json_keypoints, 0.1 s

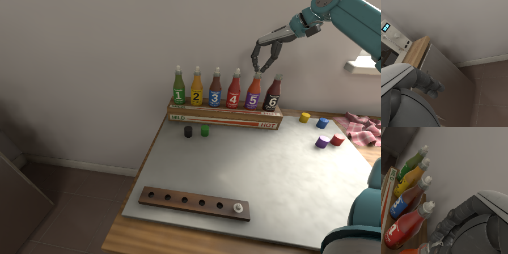R 527 -585 243, 10 2 -100, 96 26 10, 3, tips 15 37 124, 24 54 125, 6 56 125. L 402 398 323, 0 0 -100, -100 0 0, 96, tips 15 12 123, 21 -106 124, 4 -106 125. Base. Head -36 39. Camera 193 -50 447, 63 -45 -63, -58 -81 0
{"right": {"points": [515.2, -587.7, 362.4, 515.7, -587.8, 241.8, 537.9, -581.8, 244.2], "thumb": [15.0, 36.9, 124.3], "index": [23.8, 54.4, 125.3], "middle": [6.1, 55.7, 125.0]}, "left": {"points": [402.2, 397.9, 442.7, 344.4, 397.8, 322.6, 460.4, 397.8, 322.8], "thumb": [15.2, 12.0, 123.1], "index": [21.2, -105.7, 124.2], "middle": [4.1, -106.2, 125.3]}, "base": [0.0, 0.0, 0.000], "head": [-0.620, 0.676]}

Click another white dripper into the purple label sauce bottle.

{"right": {"points": [515.2, -587.9, 357.4, 517.3, -587.5, 237.0, 536.5, -582.3, 239.1], "thumb": [16.2, 47.8, 120.7], "index": [22.4, 48.9, 123.3], "middle": [5.5, 50.8, 122.6]}, "base": [-0.2, 0.1, 0.000]}
